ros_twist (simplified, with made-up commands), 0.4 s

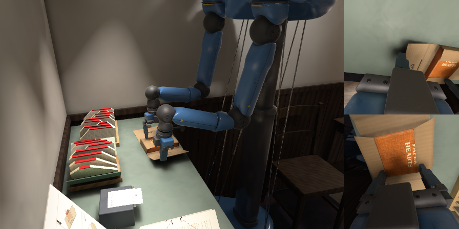R 447 -80 42, -1 14 -99, 100 9 0, 94. L 472 147 49, 5 -11 -99, 9 -99 11, 0. Base. Camera 715 1065 680, -27 -87 -41, -95 30 -1

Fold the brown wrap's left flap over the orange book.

right_twist: {linear: {x: 0.000, y: 0.000, z: 0.000}, angular: {x: 0.00, y: 0.00, z: 0.00}}
right_gripper: {position: 0.094}
left_twist: {linear: {x: 0.003, y: -0.043, z: 0.066}, angular: {x: -0.56, y: -0.17, z: 0.04}}
left_gripper: {position: 0.000}
cmd_vel: {linear: {x: 0.000, y: 0.000}, angular: {z: 0.000}}
